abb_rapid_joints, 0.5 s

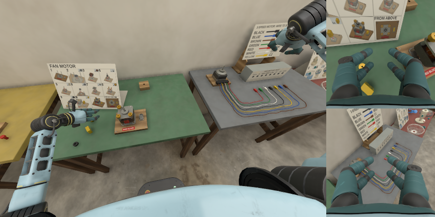R joints 102 82 -81 96 -136 86 -29, 522 -609 1240, 47 -67 -57, -82 -58 0, 28, tips 18 -22 131, 19 22 131, -19 22 131, -19 -23 131. L joints 4 31 7 100 -126 63 -111, 559 326 920, 66 -33 -68, -36 -93 10, 33, tips 19 24 131, 19 -24 131, -19 -24 131, -19 24 131. Torso joints 752. Base. Camera 126 -13 1445, 60 -10 -79, -17 -99 0
T_ROB_R: MoveAbsJ [101.5,82.0,-80.5,95.5,-136.4,85.8,-28.6], vmax, fine, tool0;
T_ROB_R: g_MoveTo 28.2;
T_ROB_R: Set_thumb [18.4,-22.1,130.8];
T_ROB_R: Set_index [18.6,22.3,131.2];
T_ROB_R: Set_middle [-18.6,22.2,130.6];
T_ROB_R: Set_ring [-18.6,-22.6,130.8];
T_ROB_L: MoveAbsJ [3.6,31.3,6.9,100.1,-126.0,63.5,-111.3], vmax, fine, tool0;
T_ROB_L: g_MoveTo 32.6;
T_ROB_L: Set_thumb [18.6,24.3,130.8];
T_ROB_L: Set_index [18.6,-24.5,131.0];
T_ROB_L: Set_middle [-18.6,-24.4,131.0];
T_ROB_L: Set_ring [-18.6,24.4,131.2];
Set_torso [752.1];
Set_base [0.0,0.0,0.0];

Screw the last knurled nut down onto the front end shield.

T_ROB_R: MoveAbsJ [101.5,81.8,-80.6,95.3,-136.5,85.8,-28.7], vmax, fine, tool0;
T_ROB_R: g_MoveTo 27.9;
T_ROB_R: Set_thumb [18.3,-22.3,130.9];
T_ROB_R: Set_index [18.6,22.2,131.3];
T_ROB_R: Set_middle [-18.6,22.5,130.7];
T_ROB_R: Set_ring [-18.6,-21.8,130.7];
T_ROB_L: MoveAbsJ [-4.9,30.1,14.8,100.4,-130.6,59.1,-115.4], vmax, fine, tool0;
T_ROB_L: g_MoveTo 32.5;
T_ROB_L: Set_thumb [18.6,24.4,130.8];
T_ROB_L: Set_index [18.6,-24.8,130.9];
T_ROB_L: Set_middle [-18.6,-23.9,131.2];
T_ROB_L: Set_ring [-18.6,24.0,131.3];
